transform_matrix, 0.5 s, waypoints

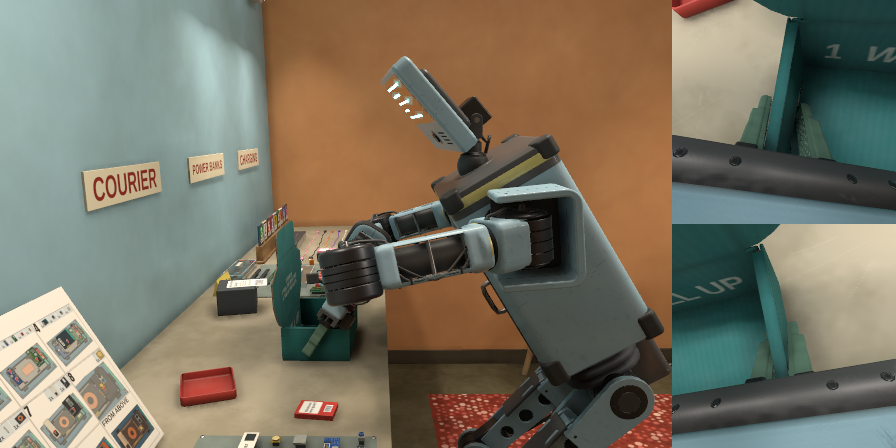R 497 -97 25, 54 0 -84, -1 -100 0, 9. L 495 133 28, 56 26 -79, -2 -95 -32, 29. Base. Camera 292 1267 494, 12 -98 -16, -99 -11 -4
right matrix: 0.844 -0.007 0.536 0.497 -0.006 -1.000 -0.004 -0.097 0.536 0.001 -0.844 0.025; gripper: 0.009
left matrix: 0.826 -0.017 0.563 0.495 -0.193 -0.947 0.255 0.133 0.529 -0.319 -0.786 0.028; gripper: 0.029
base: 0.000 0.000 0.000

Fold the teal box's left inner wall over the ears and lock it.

right matrix: 0.837 -0.003 0.547 0.497 -0.003 -1.000 -0.002 -0.096 0.547 0.000 -0.837 0.014; gripper: 0.006
left matrix: 0.827 -0.014 0.562 0.495 -0.201 -0.941 0.272 0.135 0.525 -0.338 -0.781 0.001; gripper: 0.027
